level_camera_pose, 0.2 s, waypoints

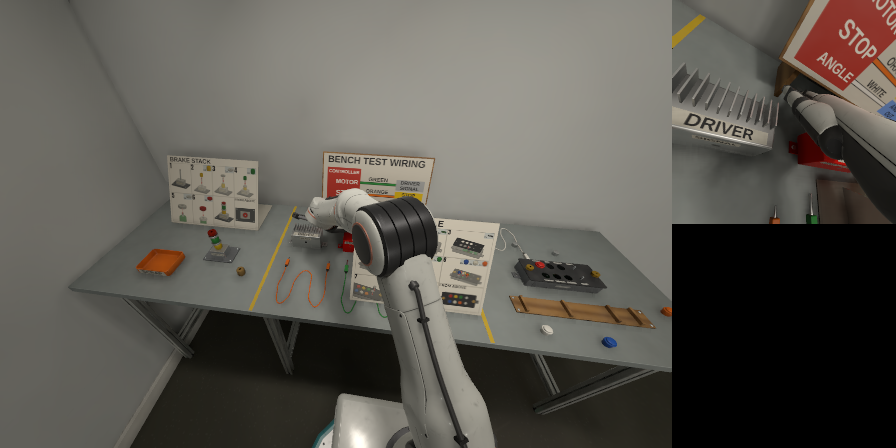R -3 721 678, 0 100 -9, 45 8 89, 41, tips 79 147 105, 37 203 138, 7 217 145, -25 206 138, -57 175 120. Base. Head 8 41. Camera 1578, 0 66 75, 100 0 0
R499680420500600491545508589041t500500500i500500500m500500500r500500500l500500500 B500500500 E500500

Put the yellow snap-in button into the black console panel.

R498680419499599487546512588041i500501500m501498503r499500500 E499500
